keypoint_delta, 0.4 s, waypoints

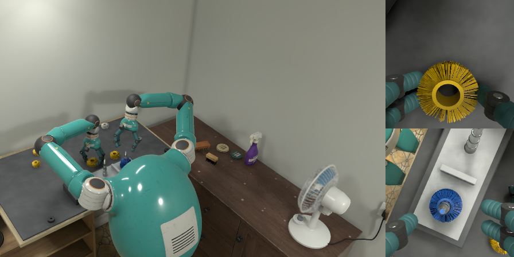R -203 1151 1499, -11 95 -28, -93 0 37, 64, tips 0 -41 145, 12 39 147, -12 40 146. L -379 1296 1538, -2 100 -8, -98 0 21, 50, tips 0 33 145, 12 -33 146, -12 -34 146. Base. Camera 1323, 6 56 83, 99 -11 0

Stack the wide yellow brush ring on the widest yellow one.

R458520552513503514504504517t500500500i500501500m500501500 L501488500514501497485501503t500487497i500512498m500511498 B500500500
